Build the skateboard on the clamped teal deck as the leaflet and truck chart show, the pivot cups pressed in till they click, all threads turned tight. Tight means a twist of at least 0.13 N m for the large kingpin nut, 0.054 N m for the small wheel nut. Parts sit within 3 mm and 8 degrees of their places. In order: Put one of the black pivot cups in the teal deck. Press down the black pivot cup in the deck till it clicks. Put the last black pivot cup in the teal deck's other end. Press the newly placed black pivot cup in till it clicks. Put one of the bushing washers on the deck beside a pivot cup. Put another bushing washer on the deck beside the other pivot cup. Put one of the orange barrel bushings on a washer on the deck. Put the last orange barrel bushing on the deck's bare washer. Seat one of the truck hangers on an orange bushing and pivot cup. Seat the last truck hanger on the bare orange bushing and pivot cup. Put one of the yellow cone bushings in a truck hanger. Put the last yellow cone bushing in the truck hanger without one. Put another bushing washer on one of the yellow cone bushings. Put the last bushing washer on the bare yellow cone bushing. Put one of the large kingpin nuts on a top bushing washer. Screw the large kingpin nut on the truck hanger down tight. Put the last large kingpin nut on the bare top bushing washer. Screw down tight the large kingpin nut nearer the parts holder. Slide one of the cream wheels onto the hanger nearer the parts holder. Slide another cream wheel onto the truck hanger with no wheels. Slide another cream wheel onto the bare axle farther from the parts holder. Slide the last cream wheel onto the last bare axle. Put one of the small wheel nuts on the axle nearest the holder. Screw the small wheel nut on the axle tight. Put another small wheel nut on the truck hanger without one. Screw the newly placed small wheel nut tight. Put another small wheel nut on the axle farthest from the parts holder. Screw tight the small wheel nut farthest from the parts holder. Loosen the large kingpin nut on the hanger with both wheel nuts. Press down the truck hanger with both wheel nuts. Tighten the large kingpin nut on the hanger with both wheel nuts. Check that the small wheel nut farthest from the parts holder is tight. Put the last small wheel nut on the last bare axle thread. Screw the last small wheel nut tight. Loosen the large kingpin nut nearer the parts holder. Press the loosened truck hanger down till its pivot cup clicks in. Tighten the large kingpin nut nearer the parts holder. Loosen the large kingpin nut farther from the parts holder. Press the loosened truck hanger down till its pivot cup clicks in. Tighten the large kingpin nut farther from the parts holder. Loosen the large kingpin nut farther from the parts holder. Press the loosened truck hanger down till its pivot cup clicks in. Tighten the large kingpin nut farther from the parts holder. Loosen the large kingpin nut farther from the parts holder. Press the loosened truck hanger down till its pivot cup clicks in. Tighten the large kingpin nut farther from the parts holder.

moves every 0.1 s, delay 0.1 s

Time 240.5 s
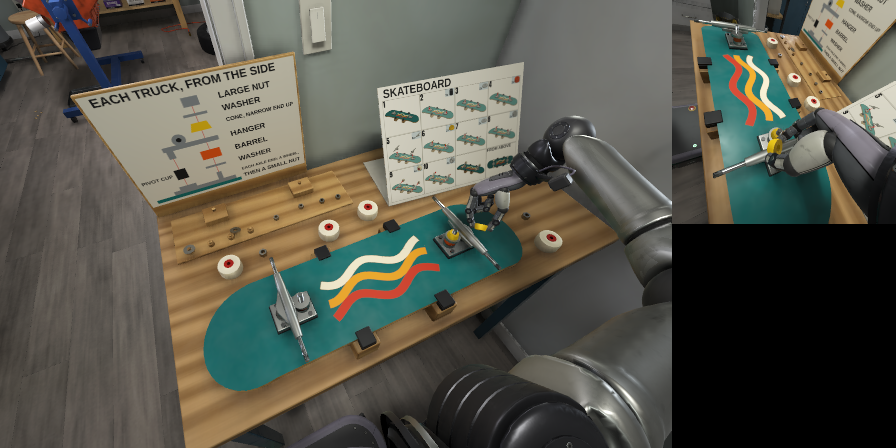C551 R571619346499588453410520540010t513524604i513555605m505538553r492536547e598576284 E475552

R437520490481482516500
R440532490482483516500
R445542491484485514500
R452546492487487513500
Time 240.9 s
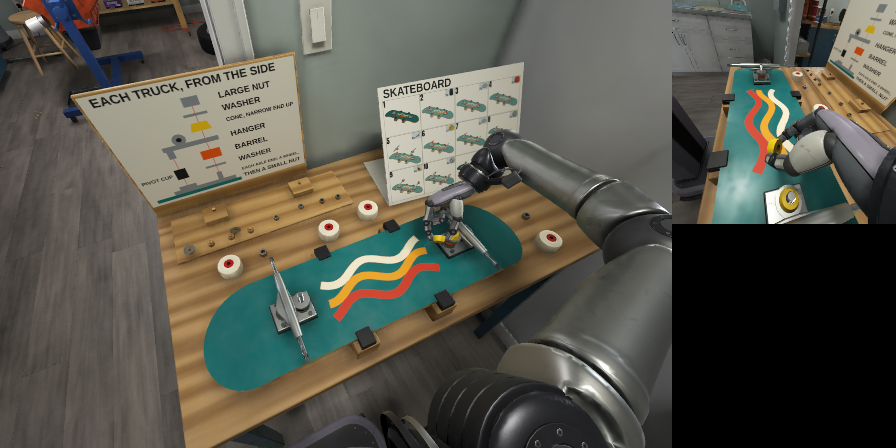C551 R551626342496575434402509516010t513524604i513555605m505538553r492536547e590571297 E475552

R467535494491492509500
R482520496
R494506498499499501500
hold
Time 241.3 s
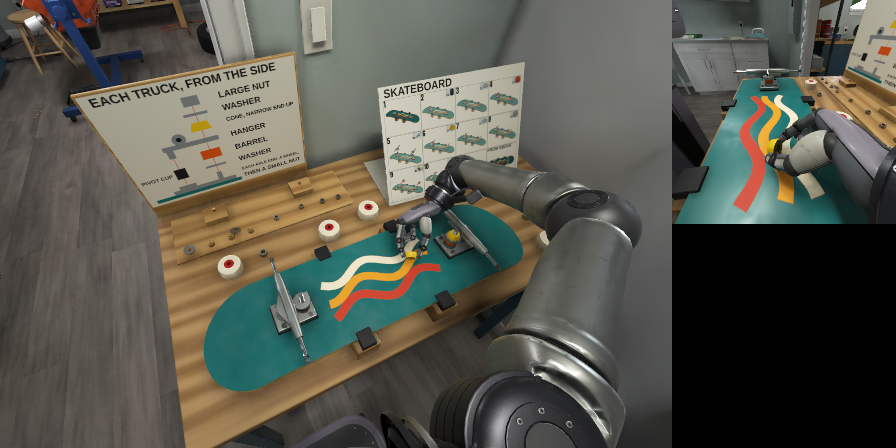C551 R541636339496568427400500506010t513524604i513555605m505538553r492536547e579573308 E475552

hold
R499499499
R499501499
R499504499
R499507499501500500500
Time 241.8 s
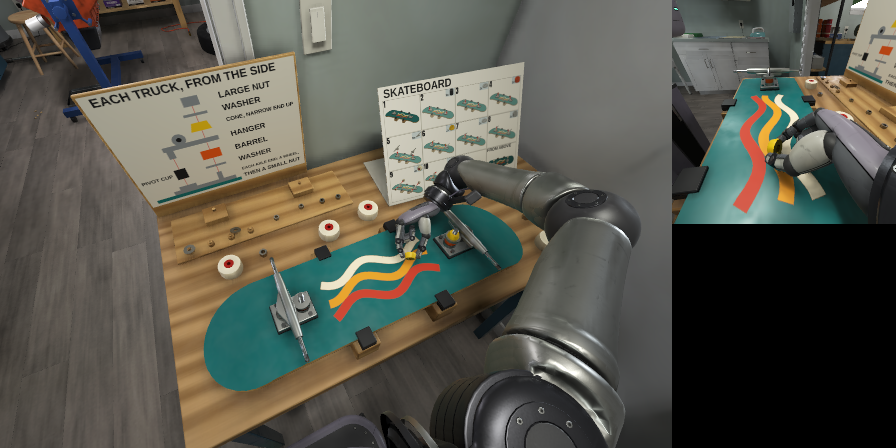C551 R541636339496568427400501506010t513524604i513555605m505538553r492536547e579573309 E475552

R499509499
R500507500
R500504499
hold
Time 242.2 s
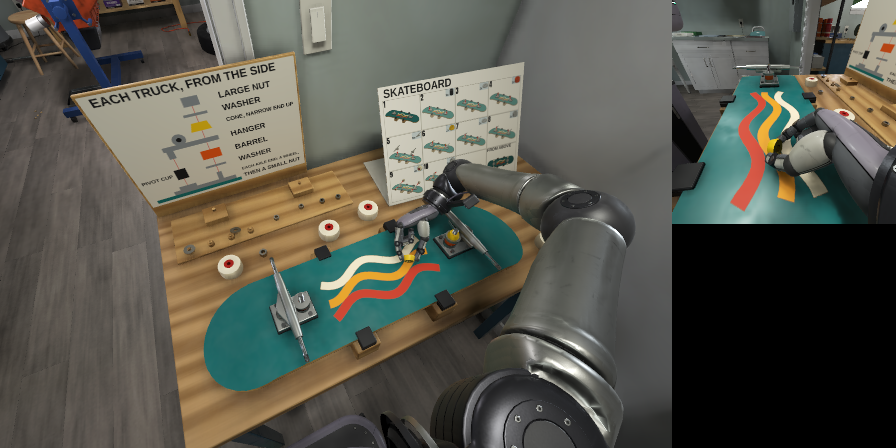C551 R541639339496569427400501506010t513524604i513555605m505538553r492536547e578574309 E475552

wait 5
R500499499
hold
hold
Rt500506499i501494499
Rt500501500i500499500
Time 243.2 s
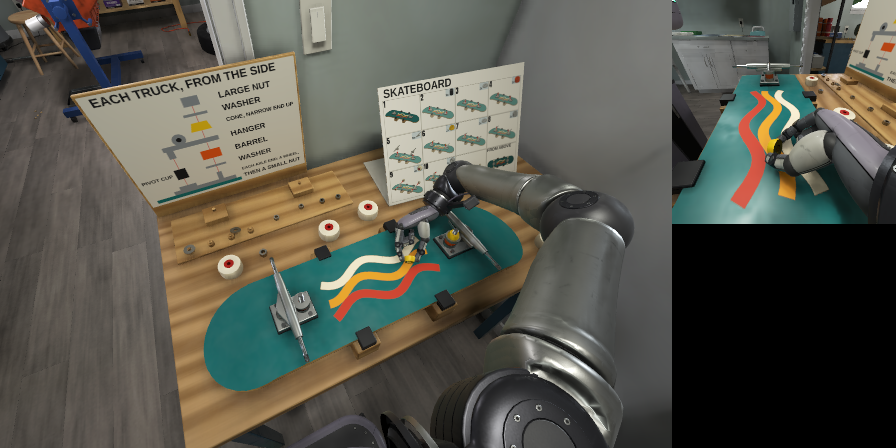C551 R541640339496569427400501506010t513524604i513555605m505538553r492536547e578574309 E475552

Rt500499500i500501500
Rt500497500i500503500
Rt500496500i500504500
Rt500493500i500507500m500499502r500499502
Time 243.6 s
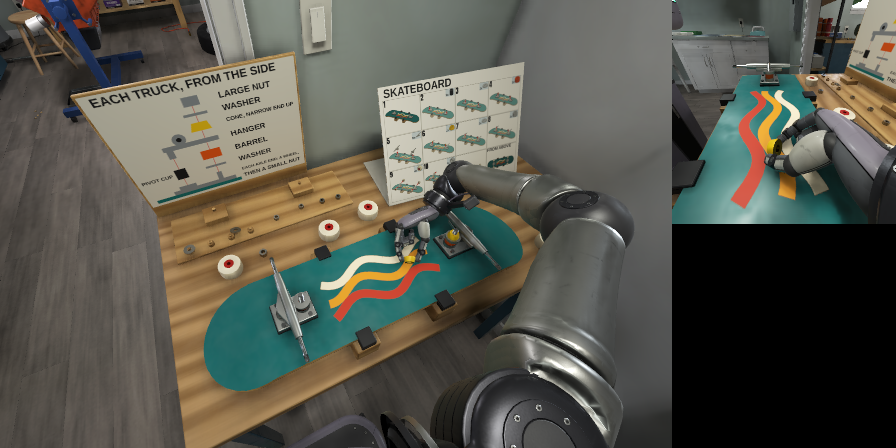C551 R541640339496569427400501506013t513522605i513557606m505538553r492536547e578574309 E475552

Rm500500505r500499504
Ri500503500m500500505r500498506
Rm500500505r500499505
Rm500500504r500499504
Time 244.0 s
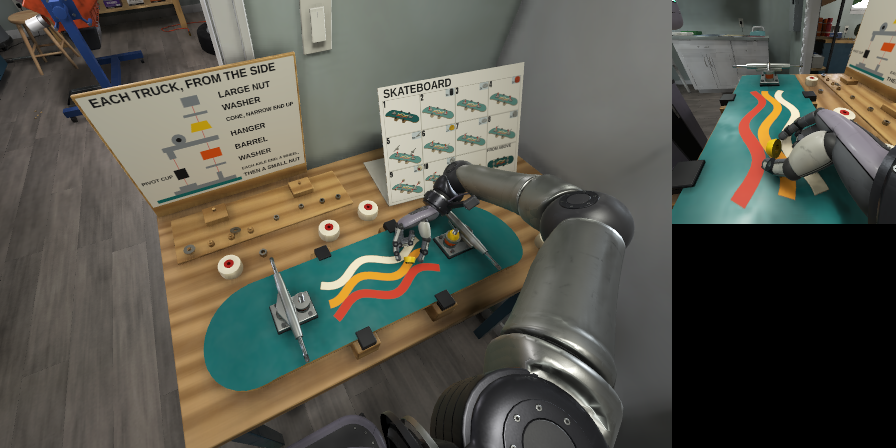C551 R541640339496569427400501506022t512516605i513563606m505537557r492535551e578574309 E475552

R500499498507500499500m500499504r500500503
R500498496519500498500
R499496494530500498500
R499495492537500498500
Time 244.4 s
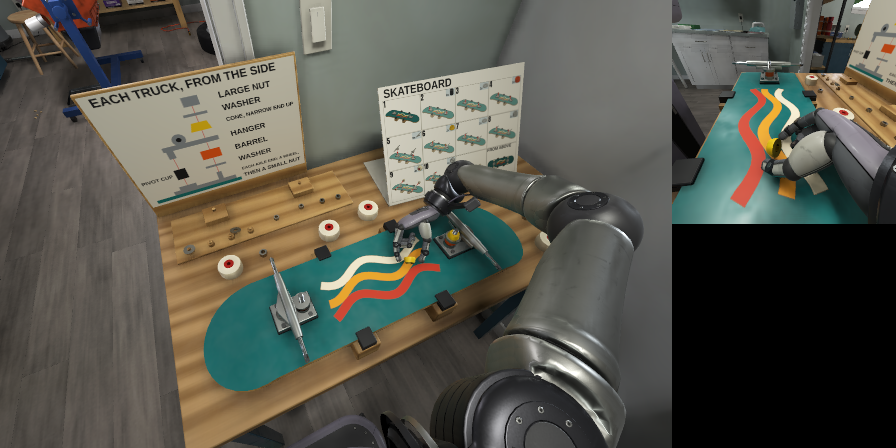C551 R541640339497573432400501506022t512515605i513563606m505536562r492534555e581573307 E475552

R498496492539501498500
R497497493540501497500
R497497494540501497500
R497498494540501497500
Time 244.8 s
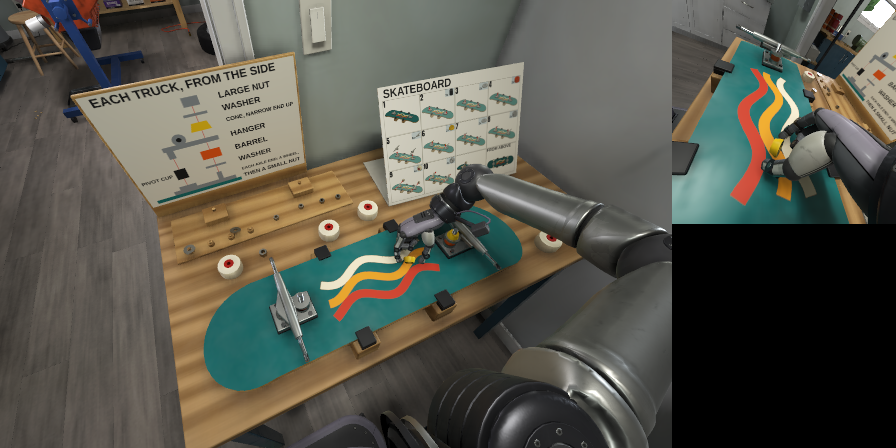C551 R541640338499595469400501507022t512515605i513563606m505536562r492534555e595574290 E475552

R498498493539500497500e518520445
R498499493539500497500e513518446
R499500493539500497500
R498500493539501497500
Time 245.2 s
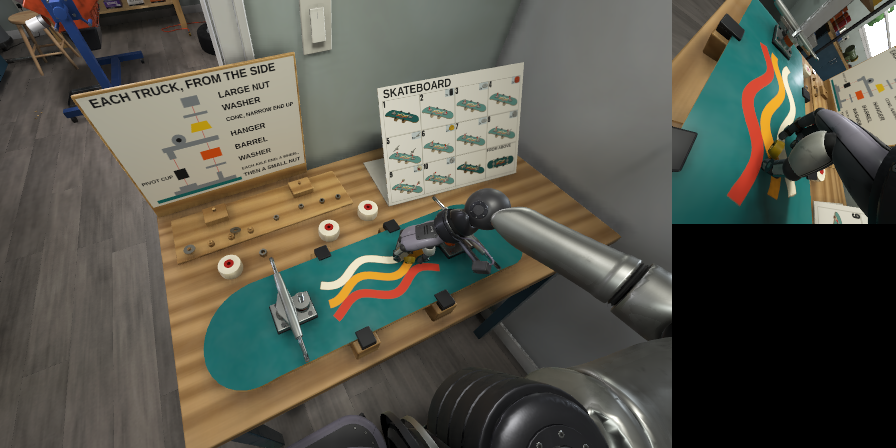C551 R541640338502599514400501508022t512515605i513563606m505536562r492534555e602582272 E475552

R498500494533501498500
R498499496521500499500
hold
hold
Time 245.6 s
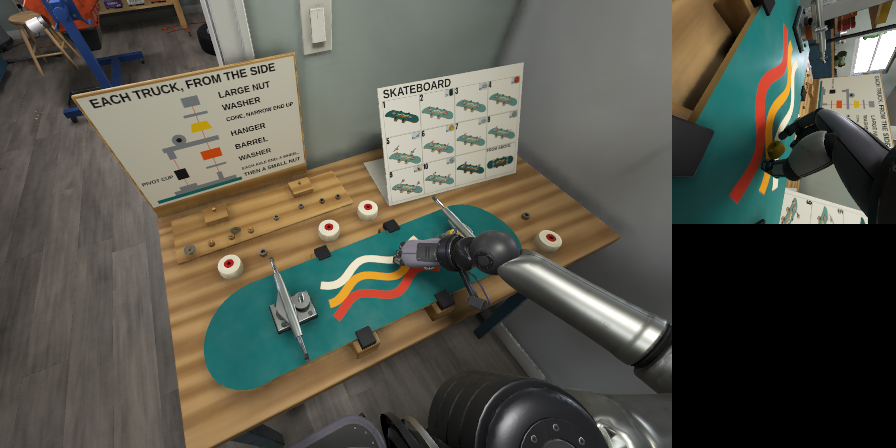C551 R540639337505586550400500509022t512515605i513563606m505536562r492534555e604586257 E475552

hold
hold
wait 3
R499501501
hold
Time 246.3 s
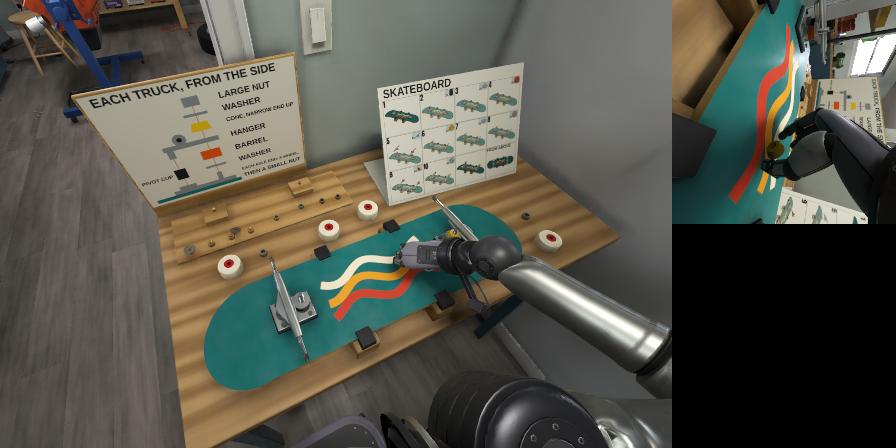C551 R540639337504585552400500509022t512515605i513563606m505536562r492534555e604586256 E475552

hold
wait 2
R499500501
hold
hold
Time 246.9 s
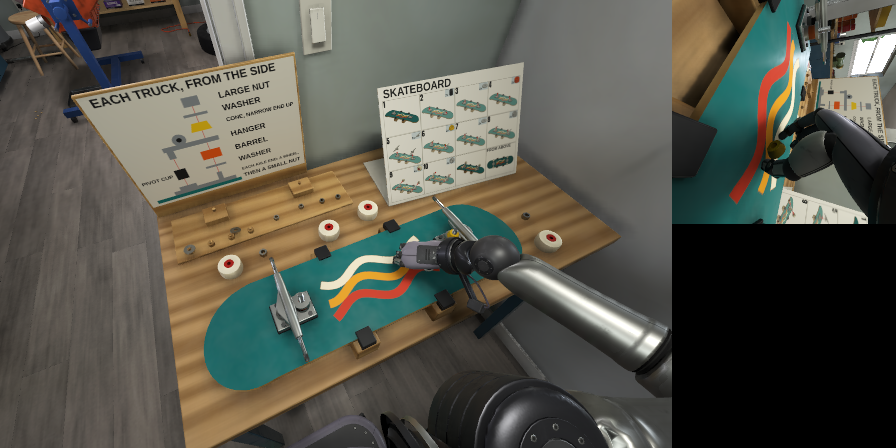C551 R540640337504585552400500509022t512515605i513563606m505536562r492534555e604586256 E475552

hold
Rt500505500i500494500
Rt500506500
Ri500493500
Rt500505500i500493500
